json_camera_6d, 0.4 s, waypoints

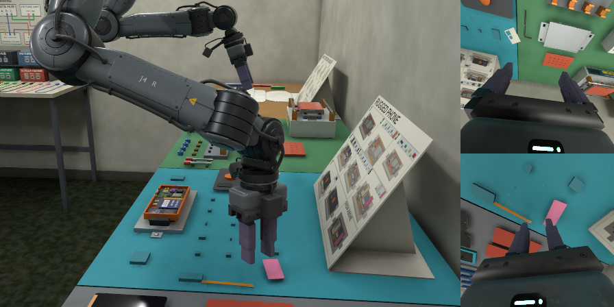R 49 175 755, 1 97 22, 81 -14 57, 34. L 55 -220 1324, 34 90 27, 7 -31 95, 94. Base. Camera 458, 1 -95 -31
{"right": {"position": [0.049, 0.175, 0.755], "rotation": [-0.583, -0.179, 0.793, 0.813, -0.137, 0.567], "gripper": 0.034}, "left": {"position": [0.055, -0.220, 1.324], "rotation": [-0.939, 0.300, 0.170, 0.073, -0.309, 0.948], "gripper": 0.094}, "base": [0.000, 0.000, 0.000]}

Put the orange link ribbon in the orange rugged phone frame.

{"right": {"position": [0.008, 0.182, 0.742], "rotation": [-0.955, -0.093, 0.283, 0.298, -0.283, 0.912], "gripper": 0.034}, "left": {"position": [0.055, -0.220, 1.324], "rotation": [-0.939, 0.300, 0.170, 0.073, -0.309, 0.948], "gripper": 0.094}, "base": [0.000, 0.000, 0.000]}
